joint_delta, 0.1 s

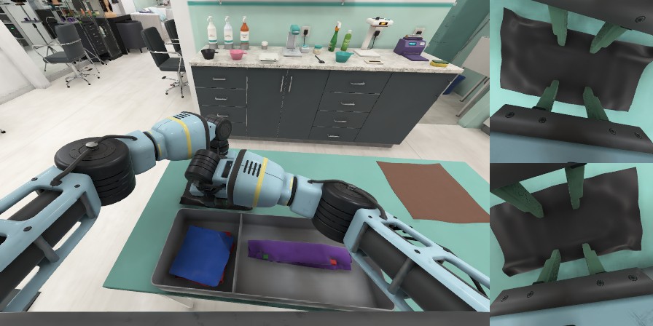R joints 88 -5 -79 74 -129 93 80, 494 92 836, 17 -2 -98, -10 -99 1, 43. L joints 105 6 -102 45 102 -87 -147, 578 89 836, -25 2 -97, 11 99 -1, 48. Torso joints 435. Base. Head 0 46. Camera 178 0 1347, 70 0 -72, 0 -100 0

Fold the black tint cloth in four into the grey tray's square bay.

R500498499493499496497500 L495498500495499502497500 B500500500
